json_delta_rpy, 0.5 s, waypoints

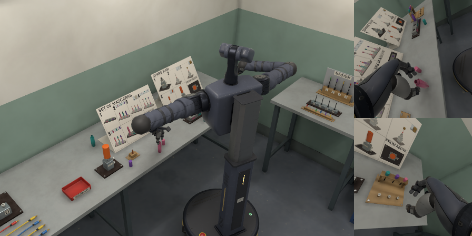R 537 -362 173, 0 0 -100, 100 0 0, 31, tips 15 24 124, 23 70 125, 6 69 125, -10 40 66, -21 39 60. L 266 332 96, 0 0 -100, -74 67 0, 33, tips 15 -23 124, 24 -71 125, 6 -70 125, -10 -41 66, -22 -39 60. Base. Camera -1287 996 1494, 72 -36 -59, -45 -89 0

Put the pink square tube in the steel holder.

{"right": {"position": {"x": 0.1, "y": 0.4, "z": -0.2}, "thumb": {"thumb_x": 0.2, "thumb_y": 0.7, "thumb_z": 0.0}, "index": {"index_x": 0.5, "index_y": -0.3, "index_z": 0.0}, "middle": {"middle_x": 0.0, "middle_y": -0.8, "middle_z": 0.0}, "ring": {"ring_x": 0.0, "ring_y": 0.1, "ring_z": 0.0}, "little": {"little_x": 0.3, "little_y": -0.1, "little_z": 0.0}}, "left": {"position": {"x": 0.0, "y": 0.1, "z": -35.6}, "grip": 0.35, "thumb": {"thumb_x": 0.0, "thumb_y": 0.7, "thumb_z": -0.2}, "index": {"index_x": 0.0, "index_y": -0.1, "index_z": 0.1}, "middle": {"middle_x": 0.0, "middle_y": -0.2, "middle_z": 0.1}, "ring": {"ring_x": -0.1, "ring_y": -0.3, "ring_z": 0.2}, "little": {"little_x": 0.4, "little_y": 0.0, "little_z": -0.1}}}
